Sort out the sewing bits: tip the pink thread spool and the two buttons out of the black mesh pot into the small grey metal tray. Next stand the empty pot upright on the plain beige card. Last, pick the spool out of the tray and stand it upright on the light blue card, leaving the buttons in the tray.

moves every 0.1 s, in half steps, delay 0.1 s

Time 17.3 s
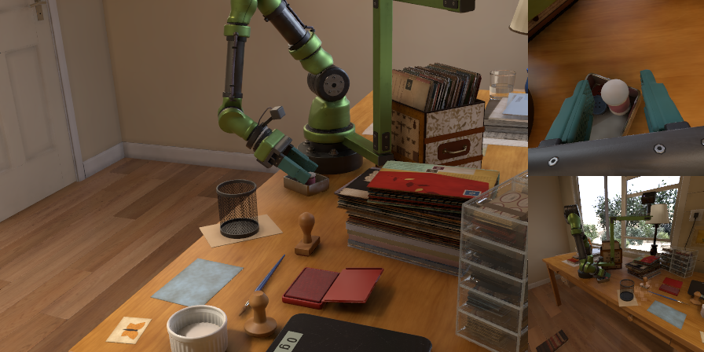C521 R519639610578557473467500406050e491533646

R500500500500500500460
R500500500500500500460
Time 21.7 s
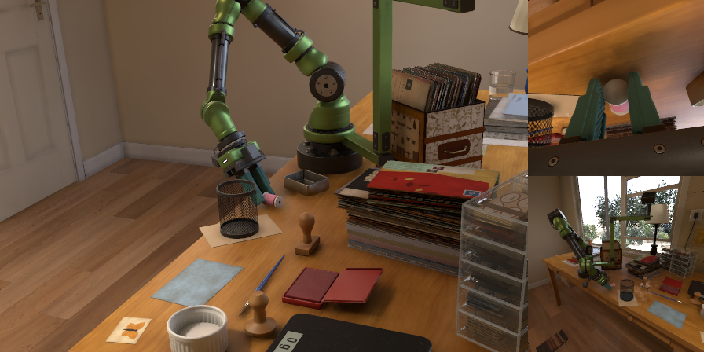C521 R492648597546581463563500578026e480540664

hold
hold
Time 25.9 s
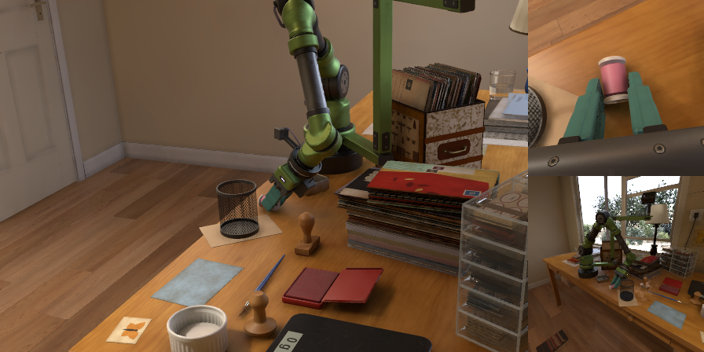C521 R495648591451577542565500576027e514540610

hold
R500498500
R500490500
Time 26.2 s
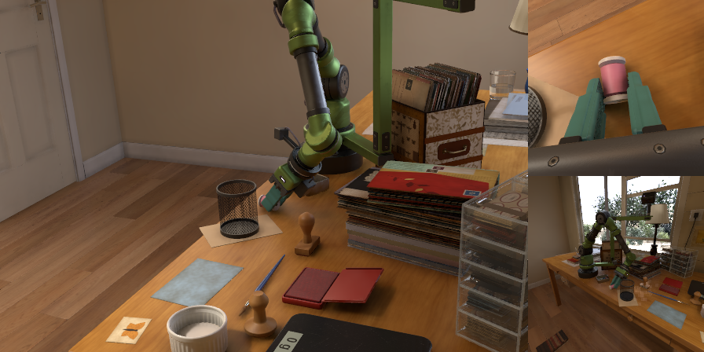C521 R495648591451577542565500576027e514540610

R500478500
R500462500
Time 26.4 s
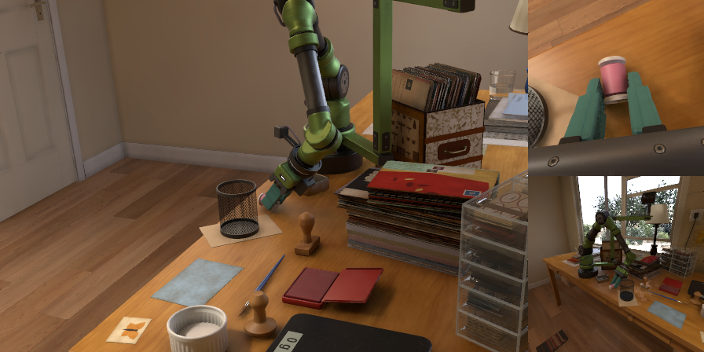C521 R495646591451577542565500576027e514539611

R500454500
R500460500
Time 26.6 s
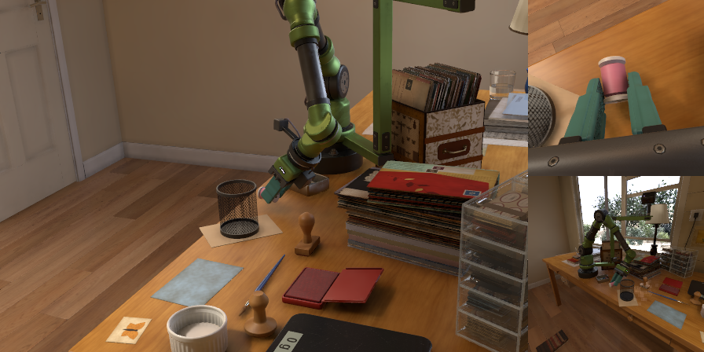C521 R495641591451577542565500576027e515537613

R500472500
R500486500
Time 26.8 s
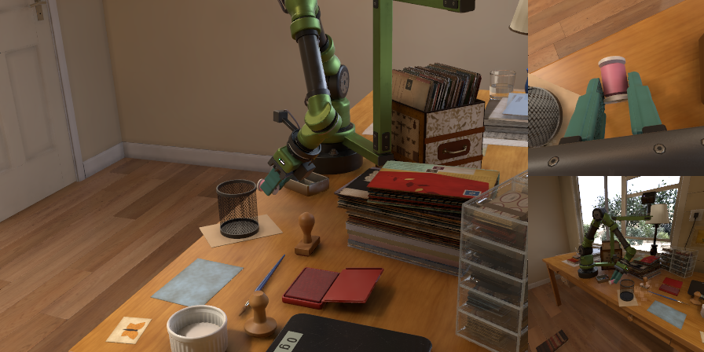C521 R495637591451577542565500576027e516534616

R500496500
hold
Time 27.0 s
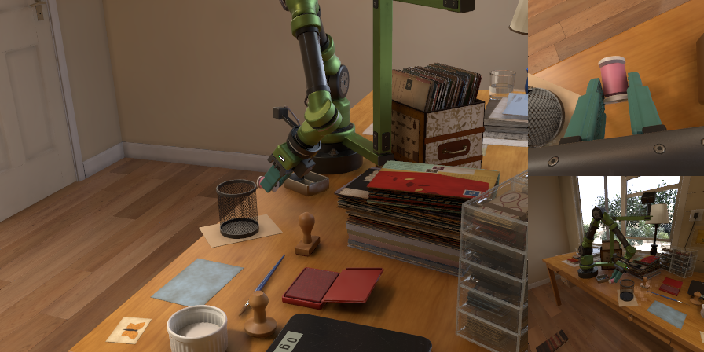C521 R495636591451577542565500576027e516533617

hold
R499488494501504493500
R496474486500508484500
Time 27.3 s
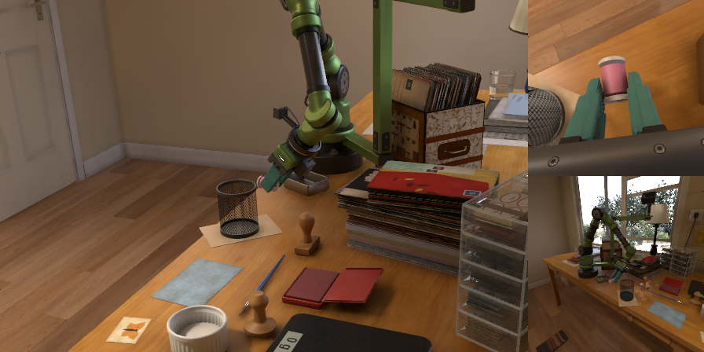C521 R495636591451577542565500576027e516533617

R491454473497516472500
R488436460494522459500
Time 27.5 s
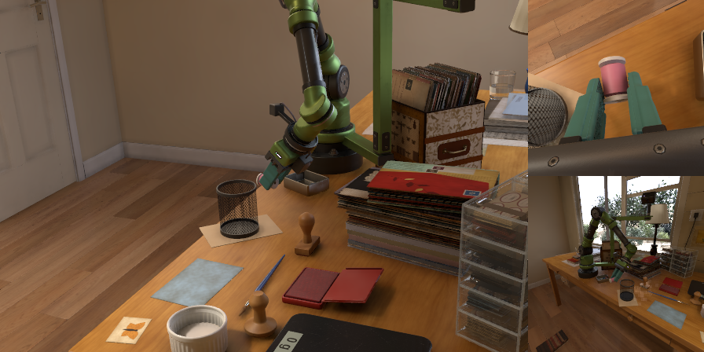C521 R495633589457579543567496574027e515532619

R483430444488524450500
R479432430482526448500
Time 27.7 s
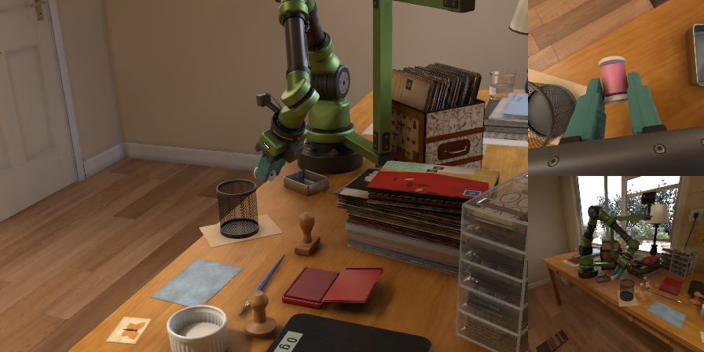C521 R494628586468584544571490570027e513531622

R473442418474526449500
R468454411467526454500
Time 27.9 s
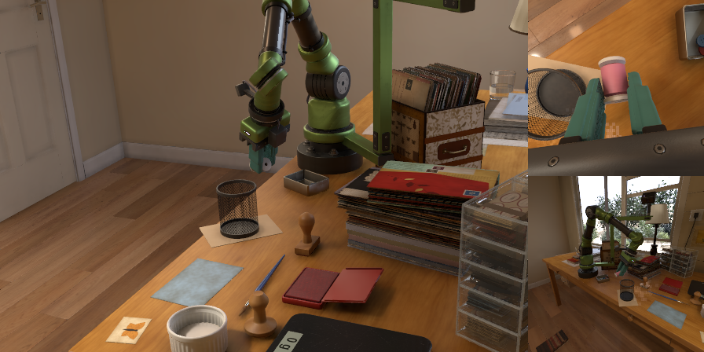C521 R491619577495592540575477562027e508532623

R464468403461528459500
R461482398456528465500
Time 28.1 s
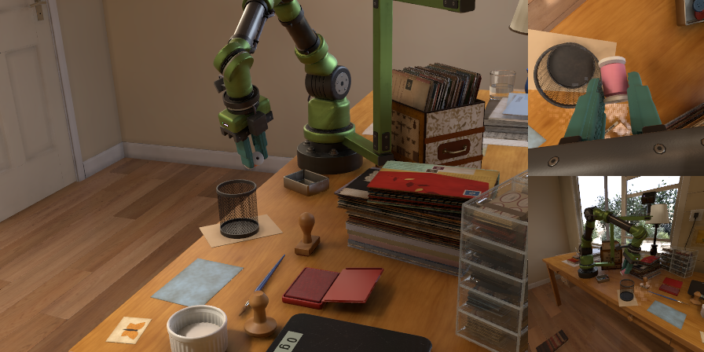C521 R487613568516595528576470558027e502536622

R458498395451530472500
R454512393449532478500
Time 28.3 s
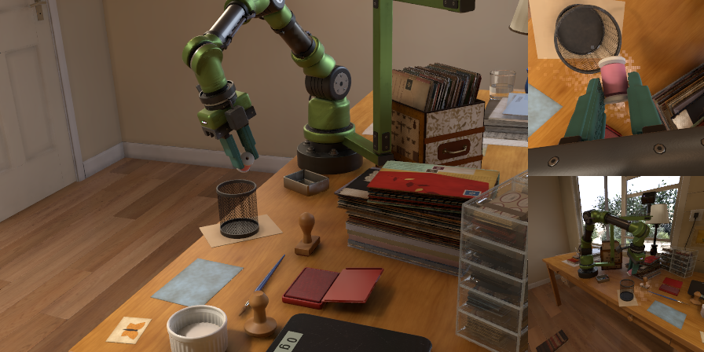C521 R483610556531595510578469555027e495541621

R453528392447534486500
R453544394445536492500
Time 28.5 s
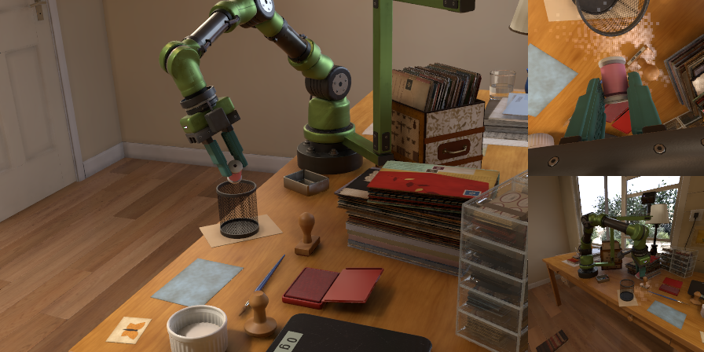C521 R478611545539591488581472551027e490546620

R453560402447536499500
R454574410449538506500
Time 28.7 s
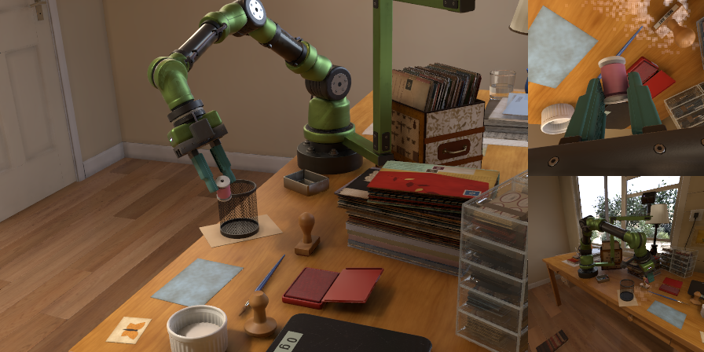C521 R474614536540587470585477547027e485550621

R460580425455538508500
R467580441464534510500
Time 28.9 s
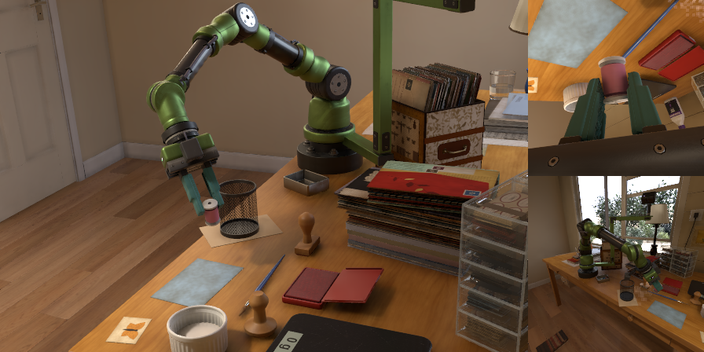C521 R469621525534579449591486539027e480554622

R480572461475524509500
R490562480485514506500
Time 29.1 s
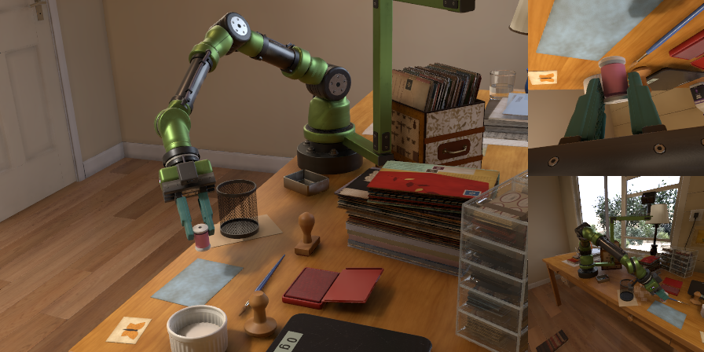C521 R464629518523571433596494527027e476559623

R496546492
R502534497499502502500
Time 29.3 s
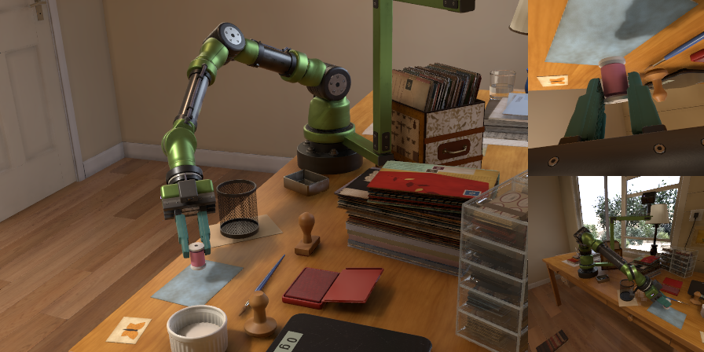C521 R461638514515565425598499519027e473565623

R503522500
R503514500
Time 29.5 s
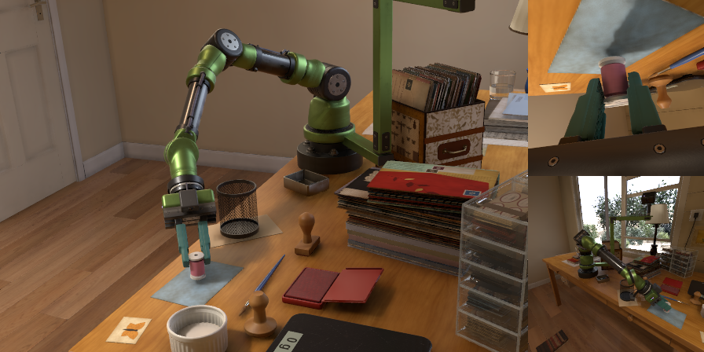C521 R461641514514564425598500519027e472567623

hold
hold
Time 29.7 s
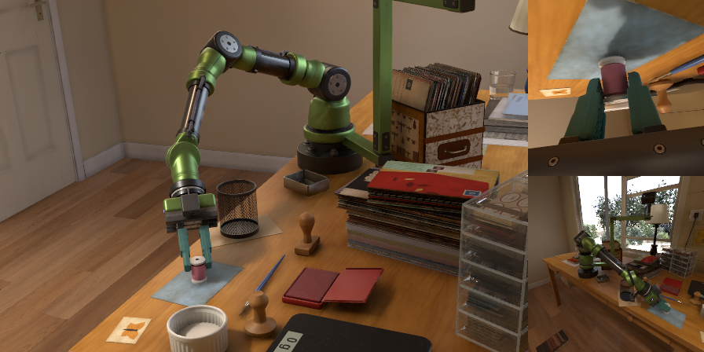C521 R462643514514564425598500518027e472568622

hold
R500502500500500500525
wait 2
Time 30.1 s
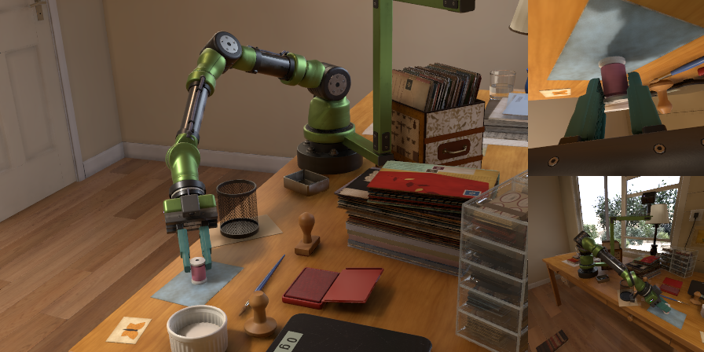C521 R462643514514564425598500518027e472568622

hold
hold
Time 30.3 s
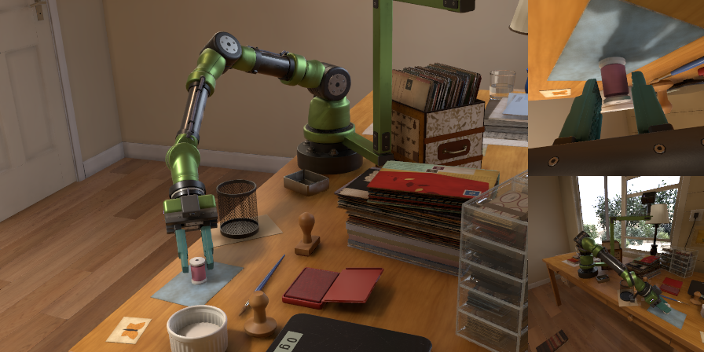C521 R462644514514564425598500518033e471568622

hold
R500494503
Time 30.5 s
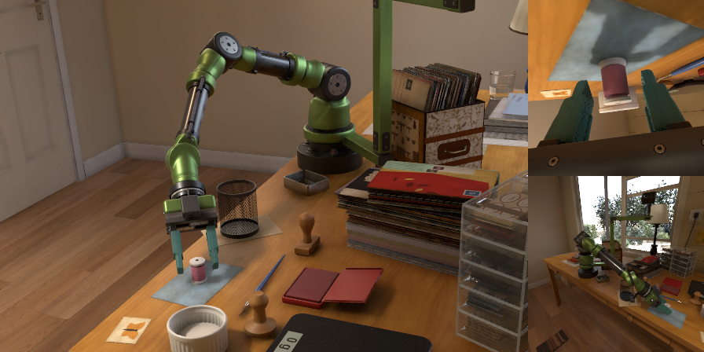C521 R462644514514564425598500518052e471568622

R501488508
R498476516500500500540
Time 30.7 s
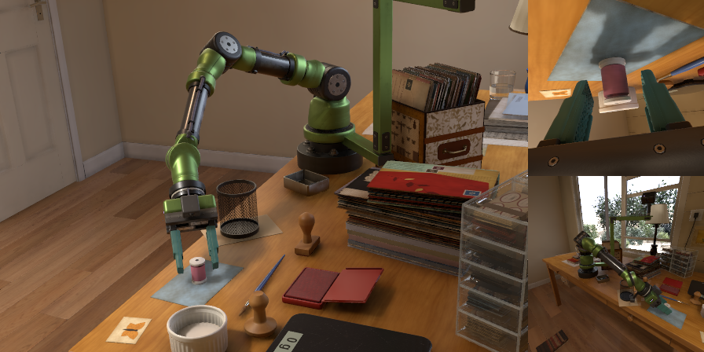C521 R462643514514564425598500518052e472568622

R495462526500500500540
R494448533500500500540
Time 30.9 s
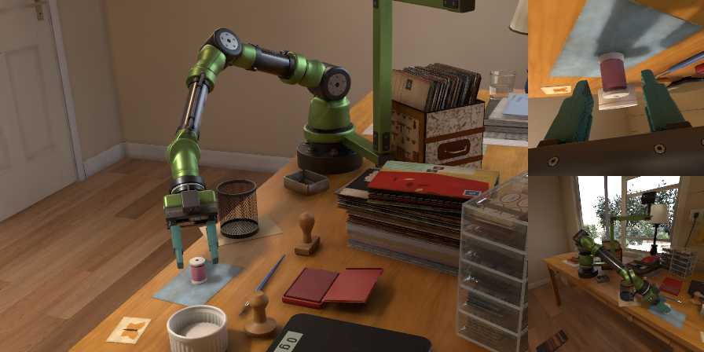C521 R461641515514564425598500518052e472566624

R493436538500500500540
R493434535501500498528
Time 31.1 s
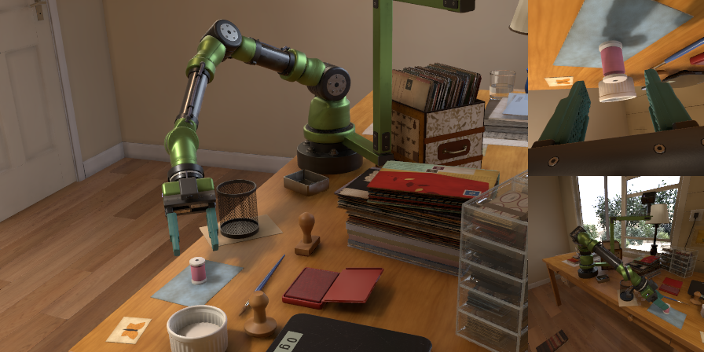C521 R461635519514564425598500518066e472561628

R495438529
R497452520
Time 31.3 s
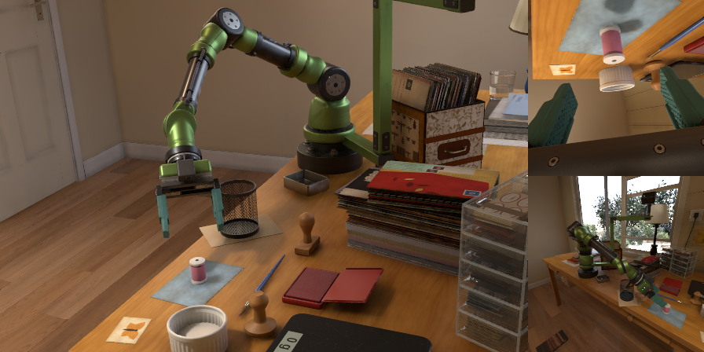C521 R460628523514565425598500518092e474555632

R497470513
R499484507
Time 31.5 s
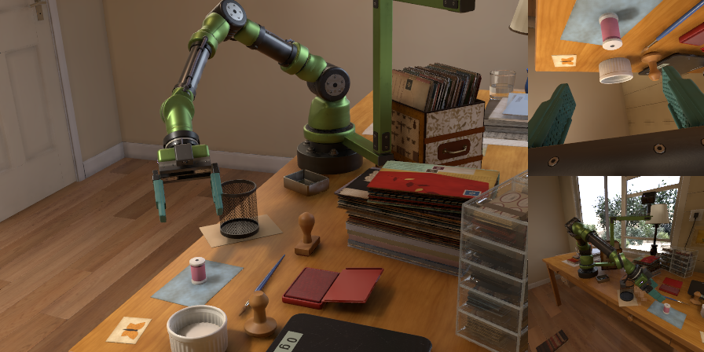C521 R460623525514565425598500518092e475551635

hold
R500498500
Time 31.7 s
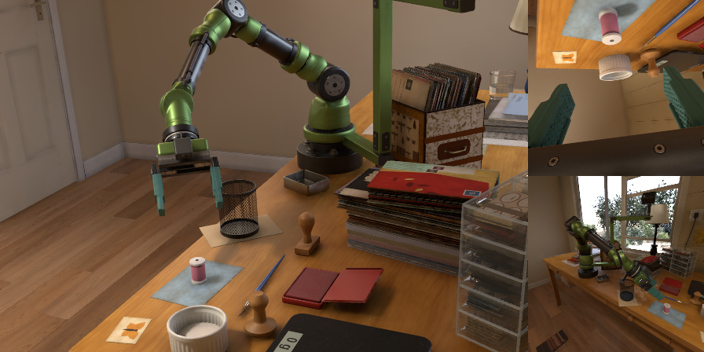C521 R459620527514565425598500518094e476550636

hold
hold
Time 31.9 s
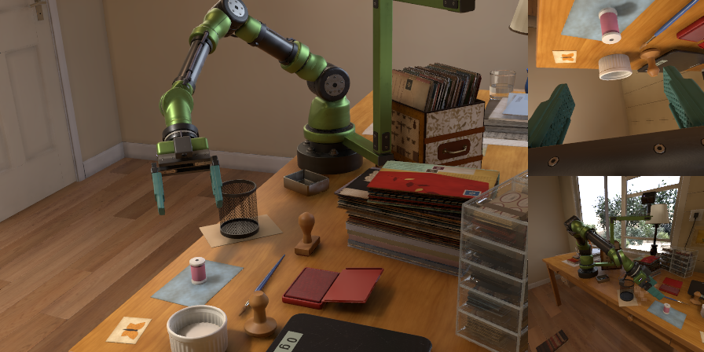C521 R459620527514565425598500518094e476550636

hold
hold
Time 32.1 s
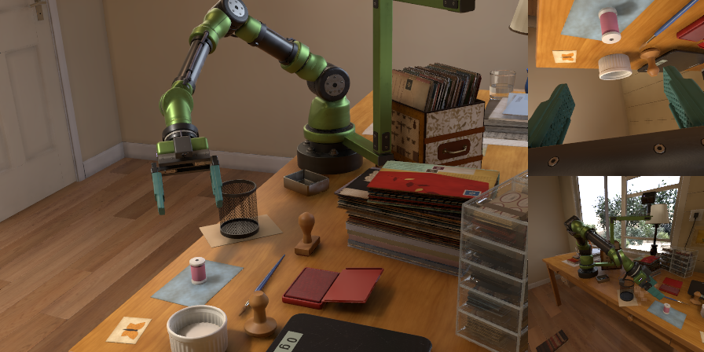C521 R459620527514565425598500518094e476550636

hold
hold
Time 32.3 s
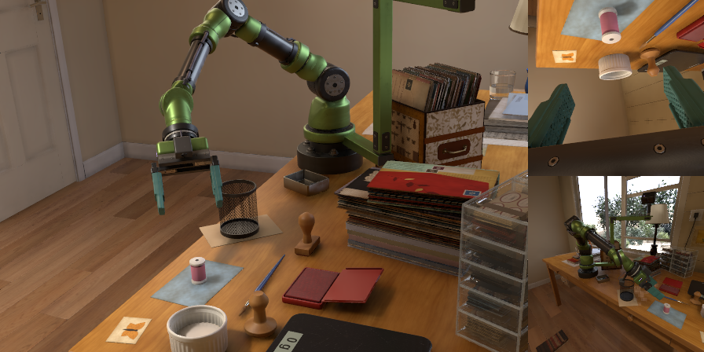C521 R459620527514565425598500518094e476550636

hold
hold
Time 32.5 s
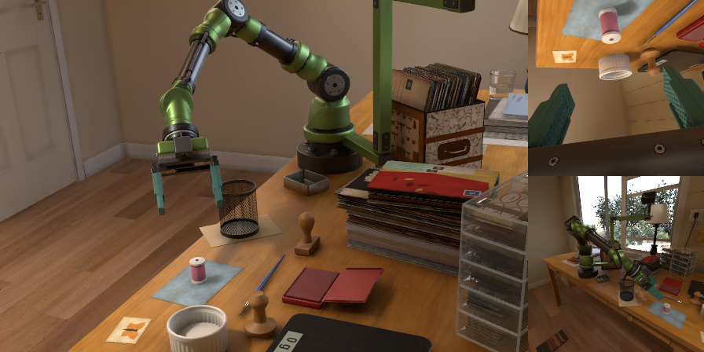C521 R459620527514565425598500518094e476550636

done
